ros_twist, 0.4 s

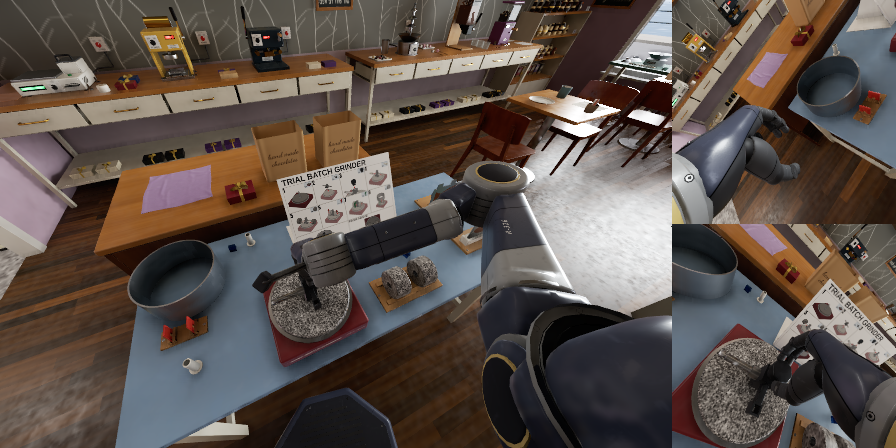R 405 -6 202, 0 0 -100, 97 22 0, 30, tips 15 24 124, 24 69 125, 6 70 125, -10 43 56, -22 42 51. L 372 601 285, -2 -1 -100, -97 25 2, 52, tips 15 -14 125, 24 -80 125, 6 -80 125, -10 -40 66, -22 -39 60. Base. Camera 110 -15 689, 67 -15 -73, -21 -98 0

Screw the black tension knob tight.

right_twist: {linear: {x: -0.001, y: 0.000, z: -0.001}, angular: {x: -0.01, y: -0.01, z: -1.96}}
right_gripper: {position: 0.015}
right_thumb: {thumb_x: 0.000, thumb_y: 0.000, thumb_z: 0.000}
right_index: {index_x: 0.000, index_y: 0.000, index_z: 0.000}
right_middle: {middle_x: 0.000, middle_y: 0.000, middle_z: 0.000}
right_ring: {ring_x: 0.000, ring_y: 0.000, ring_z: 0.000}
right_little: {little_x: 0.000, little_y: 0.000, little_z: 0.000}
left_twist: {linear: {x: 0.000, y: 0.000, z: 0.000}, angular: {x: 0.00, y: 0.00, z: 0.00}}
left_gripper: {position: 0.052}
left_thumb: {thumb_x: 0.000, thumb_y: 0.000, thumb_z: 0.000}
left_index: {index_x: 0.000, index_y: 0.000, index_z: 0.000}
left_middle: {middle_x: 0.000, middle_y: 0.000, middle_z: 0.000}
left_ring: {ring_x: 0.000, ring_y: 0.000, ring_z: 0.000}
left_little: {little_x: 0.000, little_y: 0.000, little_z: 0.000}
cmd_vel: {linear: {x: 0.000, y: 0.000}, angular: {z: 0.000}}
